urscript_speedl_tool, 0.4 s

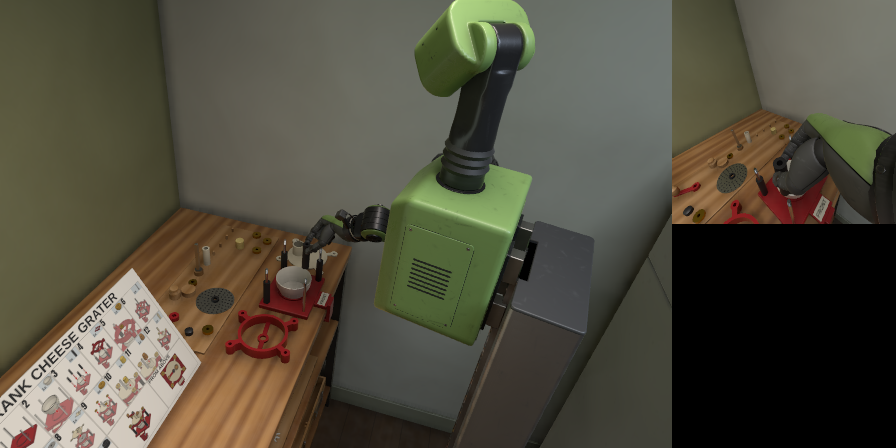R -7 746 998, -64 76 -11, -17 0 99, 6, tips 15 32 124, 15 61 125, 7 45 63, -10 43 56. Base. Camera 1849, 5 56 83, 100 -9 0

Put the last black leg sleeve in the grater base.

speedl(in_tool([-0.043, -0.008, 0.045, 0.07, -0.02, -0.10]), a=5)
rq_move(255)
set_thumb([0.000, 0.000, 0.000])
set_index([0.000, 0.000, 0.000])
set_middle([0.000, 0.000, 0.000])
set_ring([0.000, 0.000, 0.000])
set_base([0.000, 0.000, 0.000])
